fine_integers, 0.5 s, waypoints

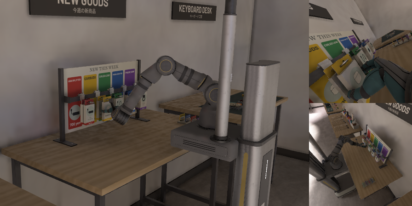R 579 166 154, 99 -1 -17, -1 -100 1, 52, tips 12 5 105, 18 70 105, 3 70 105. Base. Camera -687 1516 622, 57 -79 -22, -81 -59 3
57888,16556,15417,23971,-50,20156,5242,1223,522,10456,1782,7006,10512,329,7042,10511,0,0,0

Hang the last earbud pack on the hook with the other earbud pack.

59744,16531,15315,23975,-31,20155,3823,1286,2102,10367,1754,5969,10423,339,6402,10416,6,-5,0
